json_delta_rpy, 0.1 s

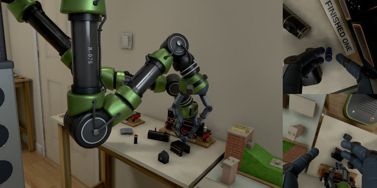R 373 -358 192, 0 0 -100, -42 91 0, 44, tips 0 -31 145, 12 30 147, -12 30 146. L 548 -254 41, -1 0 -100, 83 -55 0, 23, tips 0 21 146, 12 -19 147, -12 -19 147. Base. Camera -269 -682 452, 74 62 -25, 65 -76 4

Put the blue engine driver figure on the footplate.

{"left": {"position": {"x": -0.4, "y": 0.0, "z": -3.1}, "grip": 0.11, "thumb": {"thumb_x": 0.0, "thumb_y": -2.4, "thumb_z": 0.0}, "index": {"index_x": 0.0, "index_y": 3.1, "index_z": 0.0}, "middle": {"middle_x": 0.0, "middle_y": 2.6, "middle_z": 0.0}}}
